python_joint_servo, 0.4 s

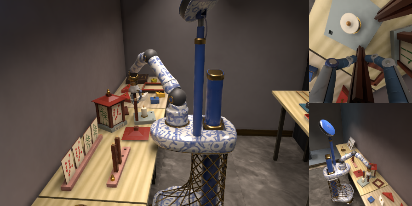R joints 45 45 -6 83 5 52 -66, 413 -408 132, 0 0 -100, 98 22 0, 22, tips 0 -18 145, 17 10 145, -17 10 146. Torso joints 578. Base. Camera 6 1474 920, 12 -91 -39, -99 -12 -3
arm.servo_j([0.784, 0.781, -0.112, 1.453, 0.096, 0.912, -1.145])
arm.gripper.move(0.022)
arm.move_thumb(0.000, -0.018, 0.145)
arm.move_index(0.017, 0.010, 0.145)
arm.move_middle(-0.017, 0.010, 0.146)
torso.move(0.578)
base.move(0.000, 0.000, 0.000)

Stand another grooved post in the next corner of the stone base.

arm.servo_j([0.786, 0.812, -0.108, 1.453, 0.098, 0.885, -1.146])
arm.gripper.move(0.007)
arm.move_thumb(0.000, -0.012, 0.143)
arm.move_index(0.005, 0.006, 0.140)
arm.move_middle(-0.004, 0.006, 0.141)
